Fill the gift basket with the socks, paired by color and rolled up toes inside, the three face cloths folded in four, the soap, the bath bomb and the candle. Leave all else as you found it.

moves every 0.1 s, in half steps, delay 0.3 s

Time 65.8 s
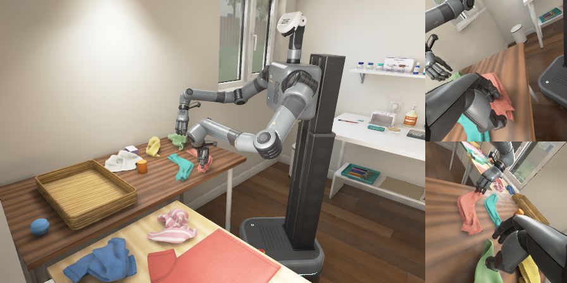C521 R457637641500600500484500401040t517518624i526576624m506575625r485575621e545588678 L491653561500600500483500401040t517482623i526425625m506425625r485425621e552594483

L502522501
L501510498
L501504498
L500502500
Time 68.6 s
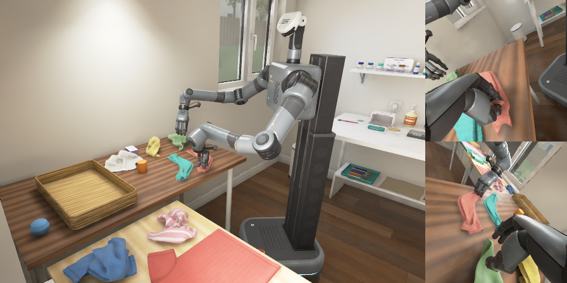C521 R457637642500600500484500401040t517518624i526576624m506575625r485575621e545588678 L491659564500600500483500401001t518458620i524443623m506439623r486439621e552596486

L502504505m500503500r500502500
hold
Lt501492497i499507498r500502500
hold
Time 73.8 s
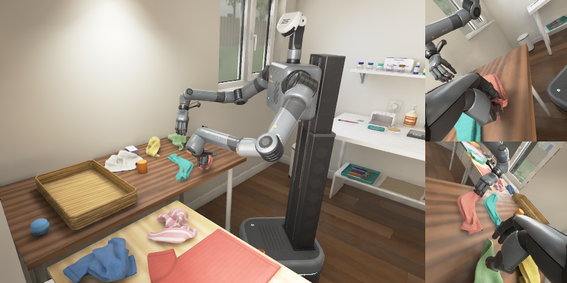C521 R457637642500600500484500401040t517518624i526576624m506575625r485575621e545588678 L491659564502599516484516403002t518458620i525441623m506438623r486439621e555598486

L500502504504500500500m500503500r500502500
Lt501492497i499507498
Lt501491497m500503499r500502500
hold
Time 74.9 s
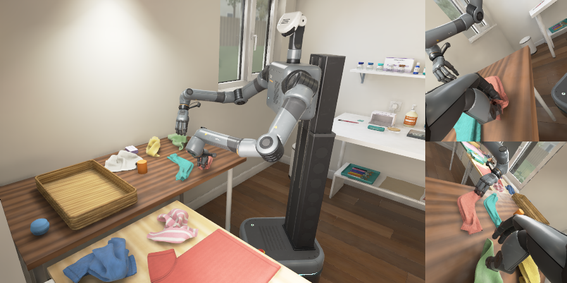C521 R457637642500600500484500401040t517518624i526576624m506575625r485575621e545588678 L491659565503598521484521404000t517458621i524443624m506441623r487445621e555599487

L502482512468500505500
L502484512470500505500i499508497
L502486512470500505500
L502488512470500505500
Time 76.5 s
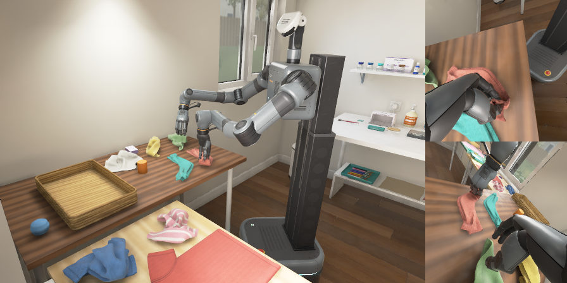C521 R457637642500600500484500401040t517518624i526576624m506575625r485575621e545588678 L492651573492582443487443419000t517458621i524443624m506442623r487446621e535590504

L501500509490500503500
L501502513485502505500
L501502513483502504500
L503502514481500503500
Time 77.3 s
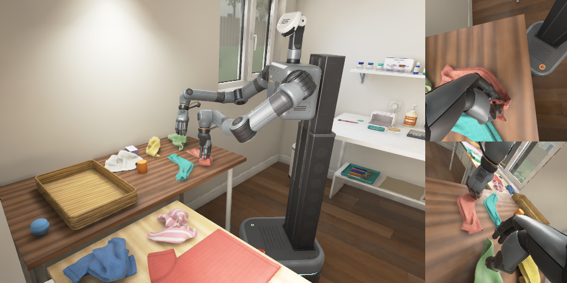C521 R457637642500600500484500401040t517518624i526576624m506575625r485575621e545588678 L492652575489572432488431428000t517458621i524443624m506442623r487446621e532589512

L502508512488500502500
L502508512488500502500
L503508510491500501500
L502510507493500502500
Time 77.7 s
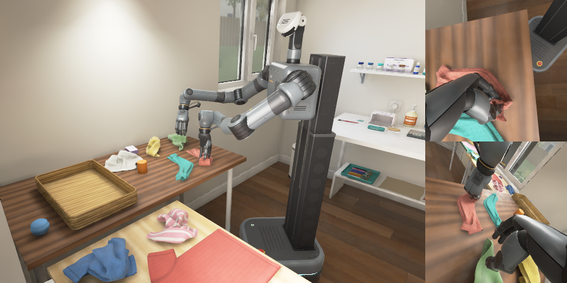C521 R457637642500600500484500401040t517518624i526576624m506575625r485575621e545588678 L492653578487566426490425435000t517458621i524443624m506442623r487446621e531588520

L500510506491500501500
L500508506493500502500
hold
hold
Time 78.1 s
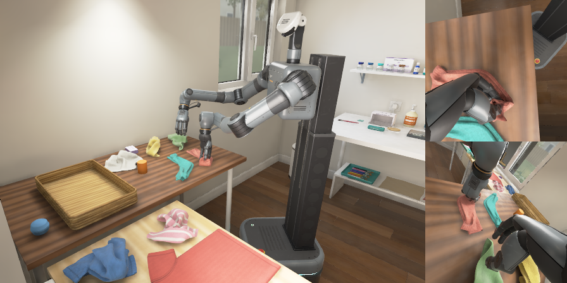C521 R457637642500600500484500401040t517518624i526576624m506575625r485575621e545588678 L493655579487561422490421440000t517458621i524443624m506442623r487446621e530588524

hold
Lt501491497
L499498497t501492498i499507498m500502500
L499496497t501496499i500504499m500501500r500498500
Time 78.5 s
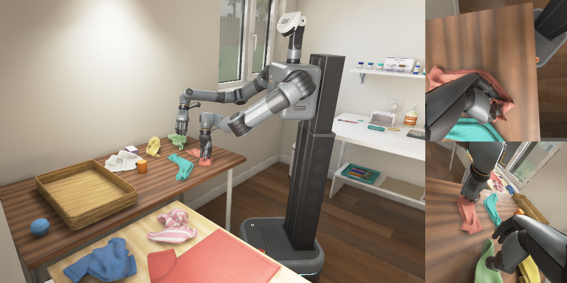C521 R457637642500600500484500401040t517518624i526576624m506575625r485575621e545588678 L493655580487559420491419442000t517458621i524443624m506443623r487446621e530588527

Lt500504501i500499500m500498501r499494500
L500496500t500512502i501492501m500493501r499489500
Lt500509502i500496501m500497501r499494500
L500498504t500511501i501493500m500494500r499494500
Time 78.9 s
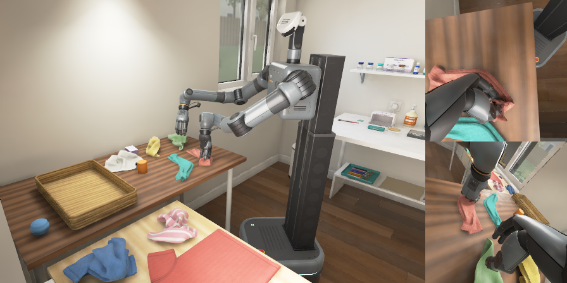C521 R457637642500600500484500401040t517518624i526576624m506575625r485575621e545588678 L492655580487559421491419442000t517458622i524443624m506442624r487445621e530588526

L503498510t500504500i500498500m500498500r500499500
L503496514t500504500i500496500m500495500r500497500
L503496514m500496500r500498500
L501494513504500500500t500502500m500495500r500497500
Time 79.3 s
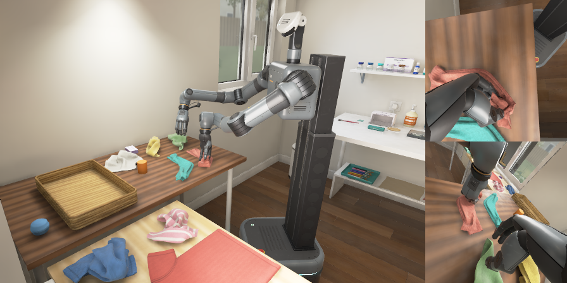C521 R457637642500600500484500401040t517518624i526576624m506575625r485575621e545588678 L493654581487559421491419441018t517471624i525436624m506437624r486436621e530588527

L501492513510500497500t500502500i500499500m500496500
L503490514514500497500i500499500
L504490512514500497500t500502500i500498500r500498500
L502488507519500497500i500498500
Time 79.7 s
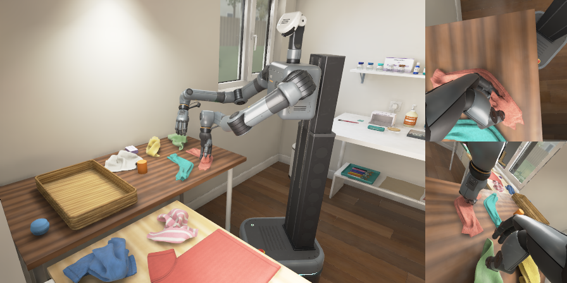C521 R457637642500600500484500401040t517518624i526576624m506575625r485575621e545588678 L493653583487561422490421440023t517472623i525434625m506433624r486434621e530587528

L500484500523500496500t500503500i500497500m500499500r500497500
L498482495525500497500
L500482496526500495500t500503500i500497500m500498500r500497500
L500484496527500496500
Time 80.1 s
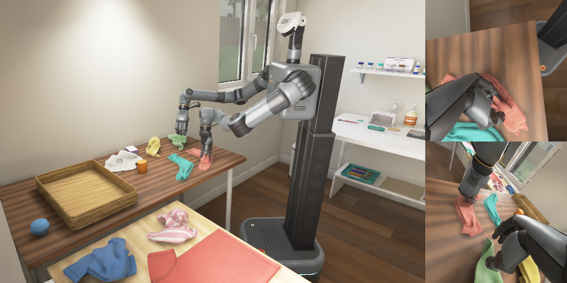C521 R457637642500600500484500401040t517518624i526576624m506575625r485575621e545588678 L494651586488571430488429430027t517474623i525432625m506431624r486432621e530588525

L500484496527500496500t500503500i500498500m500498500r500498500
L500484496526500495500i500498500m500498500r500498500
L500484496526500495500t500503500i500498500m500498500r500498500
L497488490527500496500i500498500m500498500r500498500
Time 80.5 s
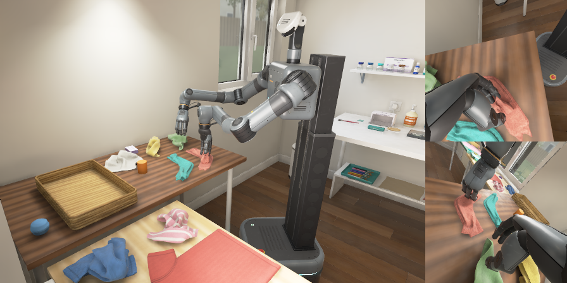C521 R457637642500600500484500401040t517518624i526576624m506575625r485575621e545588678 L493648586491584446487445417032t517477623i526429625m506429624r485428621e532590515

L498492484530500495500t500503500i500498500m500498500r500498500
L497494480532500495500i500498500m500498500r500498500
L495494479532500495500t500502500i500498500m500498500r500498500
L497494480532500495500t500502500i500497500m500497500r500497500
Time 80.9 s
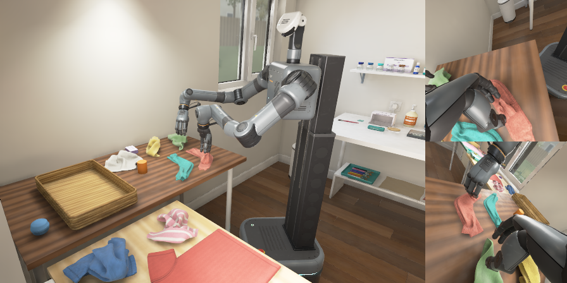C521 R457637642500600500484500401040t517518624i526576624m506575625r485575621e545588678 L493645585494593464485464408037t517480623i526426625m506426624r485426621e536592507

L497494481533500494500t500502500
L497496481531500493500t500503500i500497500m500497500r500497500
L497496480530500495500
L497496480532500495500t500503500i500498500m500498500r500498500
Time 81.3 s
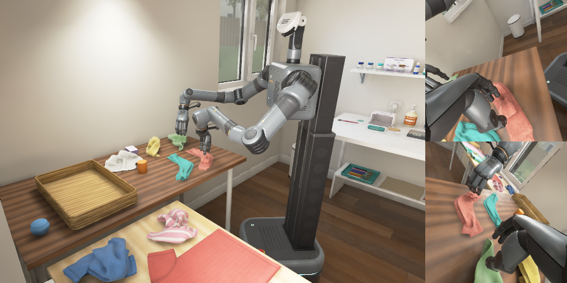C521 R457637642500600500484500401040t517518624i526576624m506575625r485575621e545588678 L493644581497599488484488402043t517483623i526424625m506423624r485423621e543595497

L497496481530500495500
L497498490519500497500i500499500
L500500496
hold
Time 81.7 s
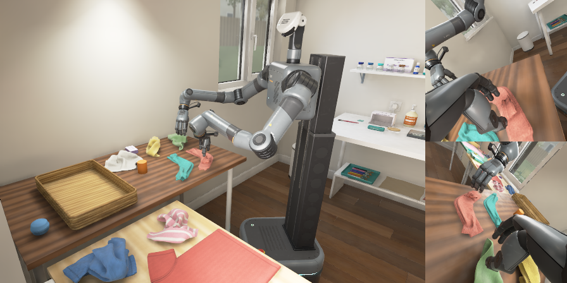C521 R457637642500600500484500401040t517518624i526576624m506575625r485575621e545588678 L492643578501599512484512402048t517485623i526421625m506421624r485421621e550598491

hold
L498516484494500500500t500497500i500503500m500503500r500503500
L496530466487500501500t500492500i499508500m500508500r501508500
L497534458482500502500t500488500i499512500m500512500r501512500
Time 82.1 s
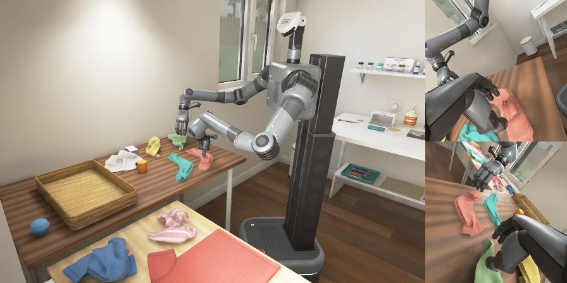C521 R457637642500600500484500401040t517518624i526576624m506575625r485575621e545588678 L492643577502598517484517403049t517486623i527421625m506420624r485420621e552599490

L498534463484502502500t500492500i499508500m500508500r501506500
L496532477i500503499m500501499r500505500
L499530491496500500500t500501500i500503500m500502500r500503500
L501530498t500497500m500503500
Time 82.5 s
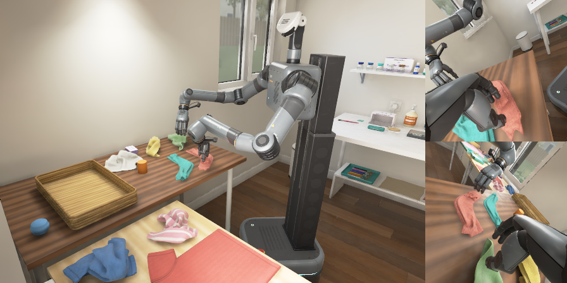C521 R457637642500600500484500401040t517518624i526576624m506575625r485575621e545588678 L491650569501600506483506402029t517476623i526431625m506431625r485431621e552598488

L501528498t500497499i500502500m500501500
L501516498t501488497i500506498m500503499
Lt500501500i500501500m500499500
L500500500t500496500i500503500m500502500
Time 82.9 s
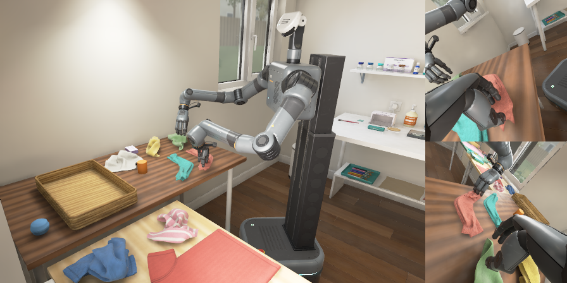C521 R457637642500600500484500401040t517518624i526576624m506575625r485575621e545588678 L491656568501600504483504401025t517474623i525434625m506433624r486433621e553599489

Lt501492499i500505499m500503500
Lt500500501i500499500m500500501
L500502500t500504501i500496501m500500501
L500504500
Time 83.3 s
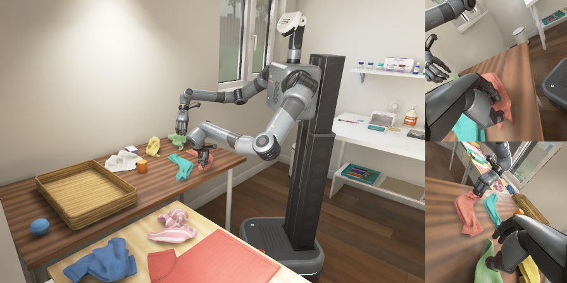C521 R457637642500600500484500401040t517518624i526576624m506575625r485575621e545588678 L491657568501600504483504402019t517470623i525437624m506433624r486433621e553599489

L502506501
L502506501
L500506500
L500506500
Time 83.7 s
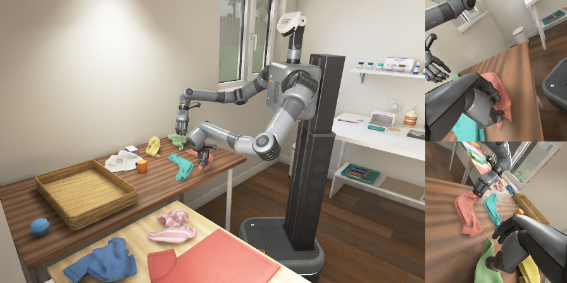C521 R457637642500600500484500401040t517518624i526576624m506575625r485575621e545588678 L491658568501600504483504402021t517472623i525434625m506434625r486433621e553599490

L500506500
L500506500
L500506500
hold
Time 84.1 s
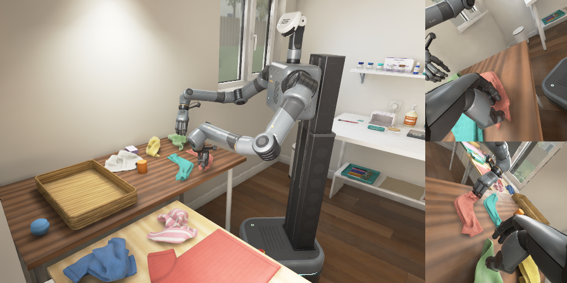C521 R457637642500600500484500401040t517518624i526576624m506575625r485575621e545588678 L491659568501600504483505402021t517472623i525434625m506434625r486433621e553599490

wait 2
L500506500504500500500t500498499i500503499m500501499r500505500
L500506500507498498500t500492498i500506498m500503499r501507500
L502506501507498498500t501485496i499509497m500505498
L501506503504500500500t501484496i499509498m500505499
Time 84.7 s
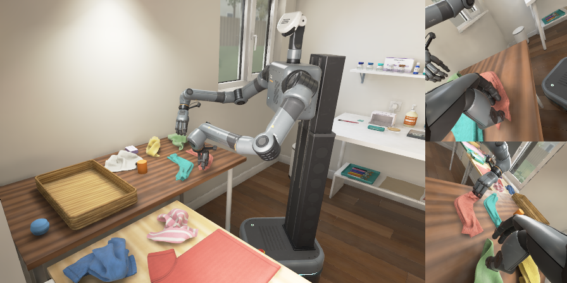C521 R457637642500600500484500401040t517518624i526576624m506575625r485575621e545588678 L491659568501600504483505402022t517472623i525434625m506434625r486434621e553599490

L501504503504500500500
L501502503504500500500t501494498m500503499r500502500
L501502503504500500500t501494499i500505499m500503500r500503500
L500504504504500500500t501494498
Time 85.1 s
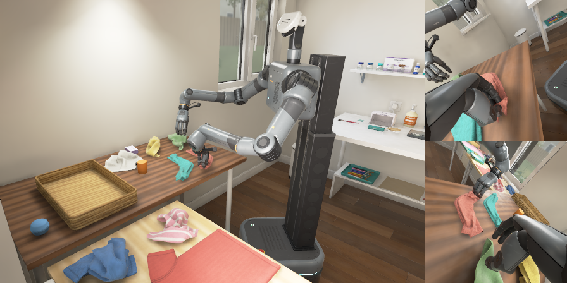C521 R457637642500600500484500401040t517518624i526576624m506575625r485575621e545588678 L491660569501600509484509402001t518458620i524443622m506440623r486440621e554600490

L500504504505500498500t501493498m500502500r500503499
L500504504505500498500t501492497i499507498m500502499
Lm500502500r500502500
L502504501502500501500t501492497
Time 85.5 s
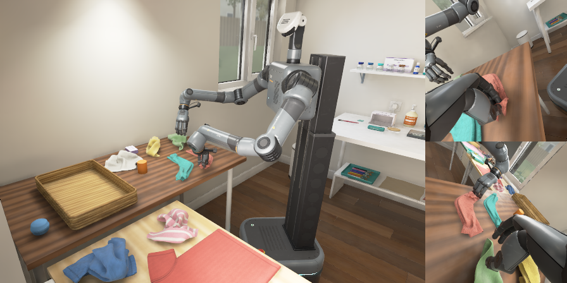C521 R457637642500600500484500401040t517518624i526576624m506575625r485575621e545588678 L491660569502599512484512402000t518458620i524443623m506443623r487443621e554600490

Lt501491497m500502500r500501500
L500504500i499507498r500502500
Lm500502499
Lt501491497i499508497
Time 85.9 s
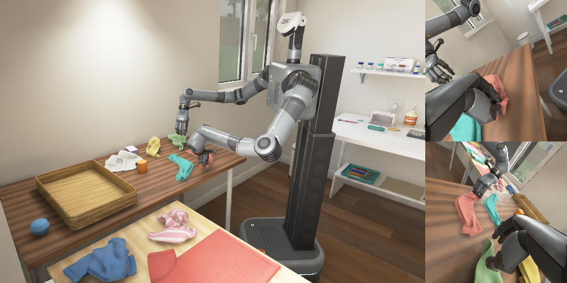C521 R457637642500600500484500401040t517518624i526576624m506575625r485575621e545588678 L491660570502599515484515402000t517458620i524444623m506444623r487445621e554601491

L500502500498500499500r500501500
L500492504488500502500
L499480508477500504500m500503499
L502470512473500504500t502490496
L503464514470500505500
L503462520468500505500
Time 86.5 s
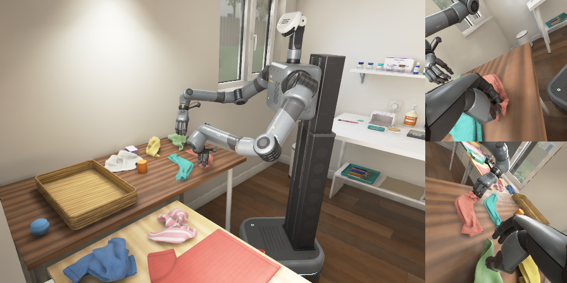C521 R457637642500600500484500401040t517518624i526576624m506575625r485575621e545588678 L491659570502600509484509402000t517457621i524444624m506444623r487447621e554600491

L504464527468500505500
L506470535468500505500i499509497
L508476540468500505500
L508486546465500506500
